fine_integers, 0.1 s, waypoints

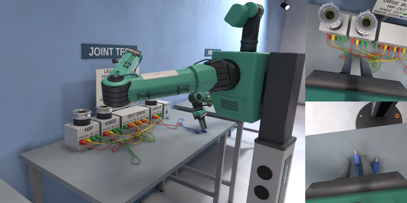R 368 -205 31, -37 -9 -93, -20 98 -1, 29. L 552 347 295, 37 6 -93, 15 -99 -1, 22. Camera -418 1121 537, 67 -71 -22, -72 -70 4
36758,-20515,3145,2779,-27408,686,2875,55193,34659,29494,-30411,-2228,-5968,2176

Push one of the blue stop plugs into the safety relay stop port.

36773,-20499,1603,2695,-27459,562,2875,55216,34655,29480,-30406,-2107,-5788,2176
